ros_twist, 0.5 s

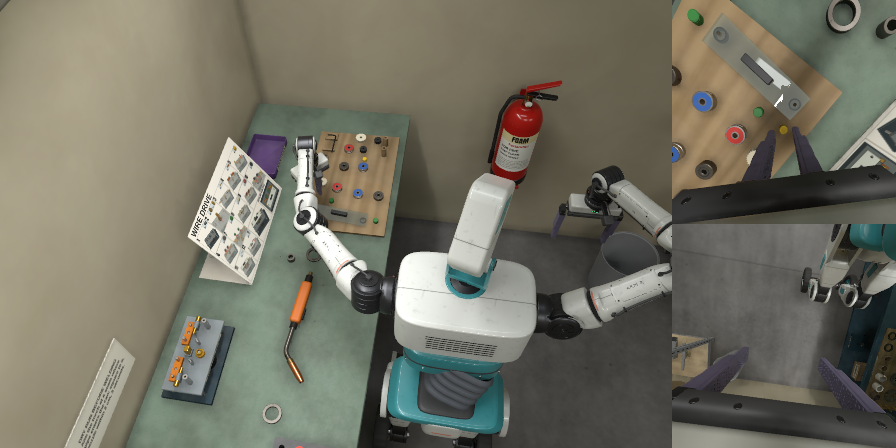R 382 -336 219, 0 0 -100, 0 100 0, 128. L 567 524 48, 0 0 -100, -71 70 0, 31. Base. Camera -609 112 1600, 55 16 -82, 18 -98 -7

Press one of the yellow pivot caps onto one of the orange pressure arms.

right_twist: {linear: {x: 0.000, y: 0.000, z: 0.000}, angular: {x: 0.00, y: 0.00, z: 0.00}}
right_gripper: {position: 0.128}
left_twist: {linear: {x: -0.001, y: -0.001, z: -0.038}, angular: {x: 0.00, y: 0.00, z: 0.00}}
left_gripper: {position: 0.031}
cmd_vel: {linear: {x: 0.000, y: 0.000}, angular: {z: 0.000}}
